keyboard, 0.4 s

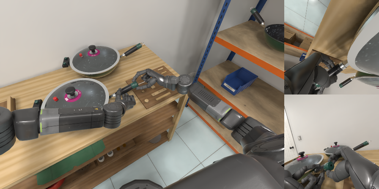R -27 489 478, -86 48 -18, -41 -44 80, 23, tips 13 26 124, 24 65 125, 6 64 126, -10 43 56, -22 42 51. L -98 528 453, -13 2 99, -46 -89 -4, 24, tips 15 -27 124, 24 -66 126, 7 -65 125, -10 -43 55, -22 -42 51. Base. Head -22 50. Camera 633, 0 77 64, 100 0 0

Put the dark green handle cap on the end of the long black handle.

R> z6 thumb -1 -13 2 index 1 7 2 middle 0 6 1 L> x15
